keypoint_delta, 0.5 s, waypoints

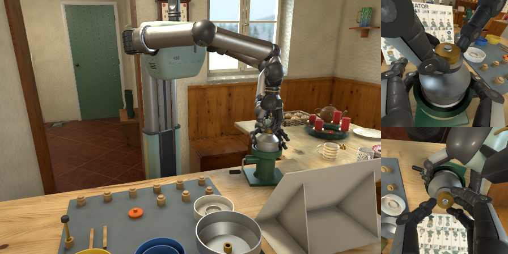R 324 371 1090, -3 100 -3, 91 4 41, 34, tips 0 -25 145, 23 21 146, 0 27 146, -23 10 144. L 324 435 1093, -12 33 -94, -99 -2 12, 84, tips 0 52 145, 23 -78 145, 0 -49 147, -23 -78 145. Base. Camera 607, -1 31 95, 100 2 0

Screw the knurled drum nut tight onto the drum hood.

R501500502541499451459501546t500490500i500509500m500507500r500519502 L500500501515500498486499501t500477499i500500500m500537494r500500500 B500500500
